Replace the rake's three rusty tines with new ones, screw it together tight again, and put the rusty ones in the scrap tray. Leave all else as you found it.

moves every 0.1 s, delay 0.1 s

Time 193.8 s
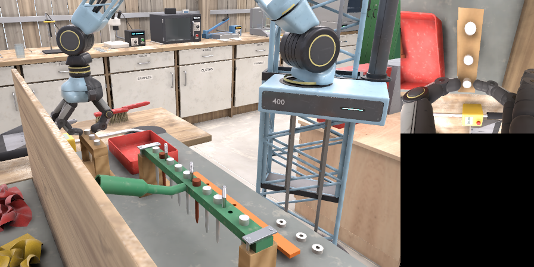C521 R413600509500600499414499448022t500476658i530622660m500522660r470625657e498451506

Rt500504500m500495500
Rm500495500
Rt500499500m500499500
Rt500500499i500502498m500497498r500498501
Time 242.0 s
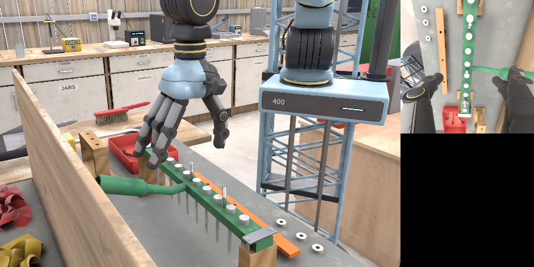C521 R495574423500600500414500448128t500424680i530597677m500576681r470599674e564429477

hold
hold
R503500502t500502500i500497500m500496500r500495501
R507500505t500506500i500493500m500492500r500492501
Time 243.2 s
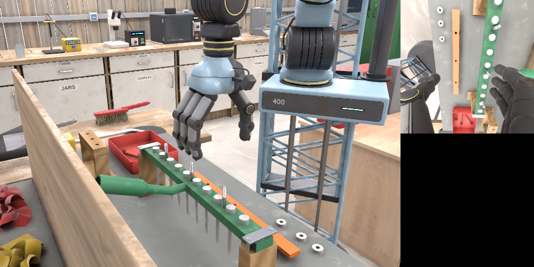C521 R510574432499600500414499448115t500427676i530567678m500565678r470566678e571423488

R523514514t500508500i500489500m500489500r500489500
R520520512t500509500i500489500m500488500r500489500
R514525508t500510500i500489500m500488500r500489500
R509528505t500510500i500488500m500488500r500488500
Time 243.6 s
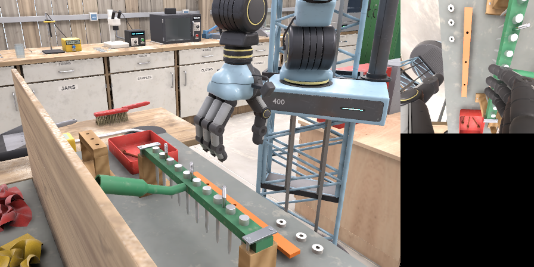C521 R519580438500600500414500448093t500435676i530553678m500552678r470553678e573422491

R504528503t500510500i500488500m500489500r500488500
R501526501t500510500i500488500m500489500r500488500
R500525500t500510500i500489500m500495500r500490500
R499526500t500511500i500495500m500495500r500495500
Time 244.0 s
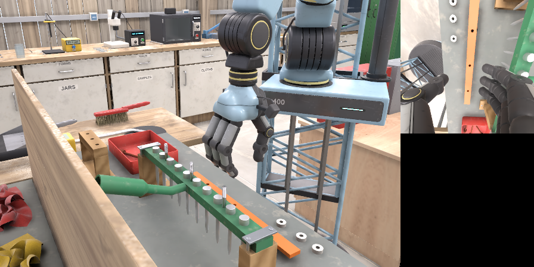C521 R522591439500600500414500448068t500447676i530539678m500538678r470538678e570425482

R498525499t500512500i500496500m500496500r500496500
R497524498t500512500r500498500e488513479
R496521497t500501500m500499500r500499500e488512481
R495518497t500503500i500497500m500497500r500497500e488511485
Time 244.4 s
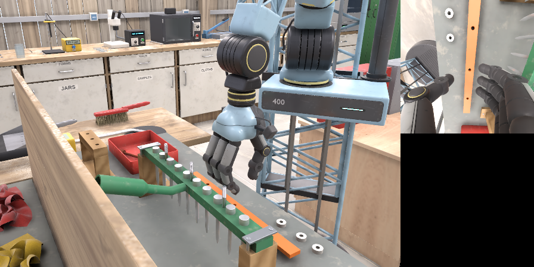C521 R521602439500600500414500448050t500459676i530532678m500532678r470532678e565431473

R496513498t500502500i500499500m500499500r500499500e490507490
R497509499t500505500e493505493
Rt500505500i500501500m500501500r500501500
R499501500t500503499i500499500m500499500r500499500
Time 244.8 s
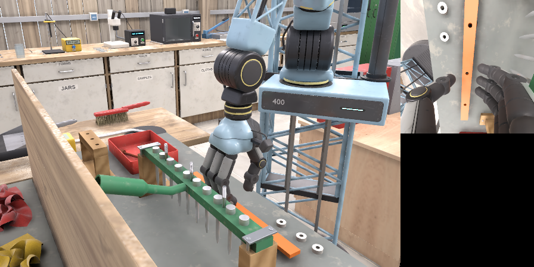C521 R520608438500600500414500448045t500462676i530531678m500531678r470531678e561434467

Rt500501500i500501500m500501500r500501500
Rt500502500
R500501500t500501500
R500506500
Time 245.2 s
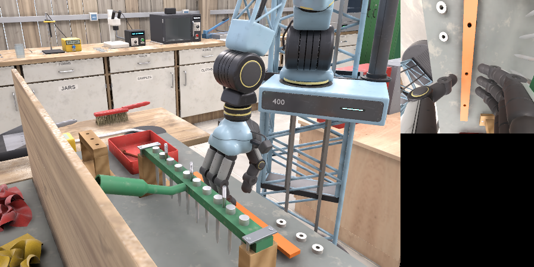C521 R519608438500600500414500448043t500466676i530531678m500531678r470531678e560435467

R499512501
R498518501
R499520501
R500518501
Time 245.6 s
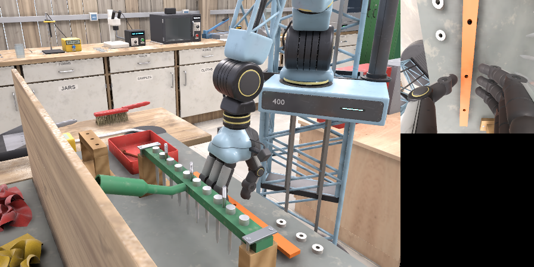C521 R519614438500600500414500448043t500466676i530532678m500532678r470532678e557437464

R501513500
R500507500
R500502500
hold
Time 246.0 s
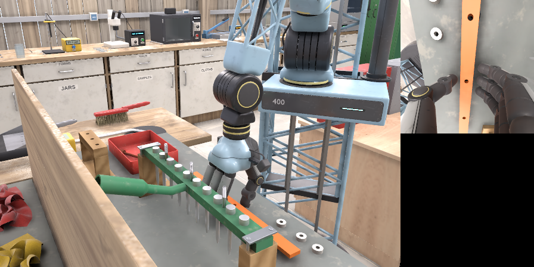C521 R519619438500600500414500448043t500466676i530532678m500532678r470532678e552441461

hold
Rt500501500i500498500m500499500r500498500
Rt500505500i500495500m500496500r500495500
Ri500495500
Rt500505500i500495500m500496500r500495500
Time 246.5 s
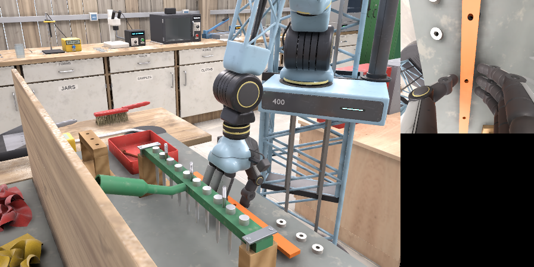C521 R519619438500600500414500448038t500468676i530529678m500530678r470529678e552441461

Rt500505500i500495500m500496500r500495500
Rt500504500i500495500m500496500r500495500
Rt500504500i500495500m500496500r500495500
Rt500504500i500495500m500496500r500495500
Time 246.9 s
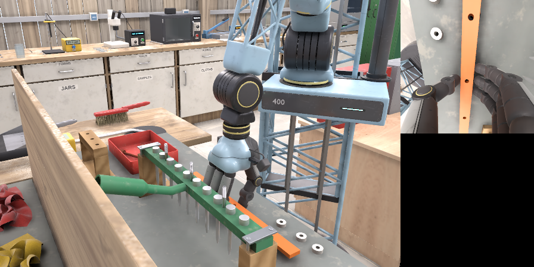C521 R519619438500600500414500448029t500473676i530523678m500525678r470523678e552441461

Rt500499500i500499500m500496500r500499500
Rt500499500m500496501r500501500
Rm500496501
Rt500505499i500497499m500499500r500497499
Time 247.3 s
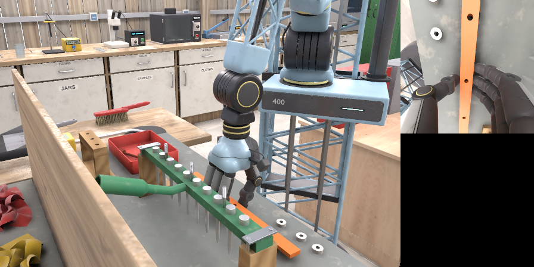C521 R519619438500600500414500448026t500472676i530522679m500521679r470522678e552441461

Rt500512496i500493498m500497498r500493498
Rt500518494i500491497m500494497r500490497
Rt500518494i500490497m500492497
Rm500491497r500490497
hold
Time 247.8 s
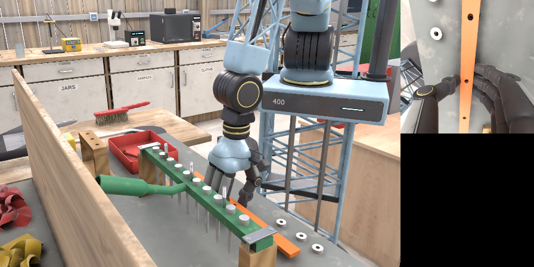C521 R519619438500600500414500448023t500475675i530521678m500521678r470521678e552441461

hold
R500491500
R500480500
R500466500
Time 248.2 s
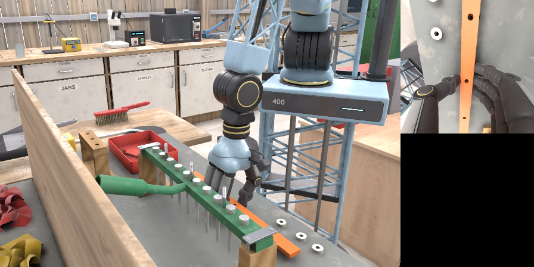C521 R519618438500600500414500448023t500475675i530521678m500521678r470521678e553440461

R500456501
R500449500
R501447500
R500447500
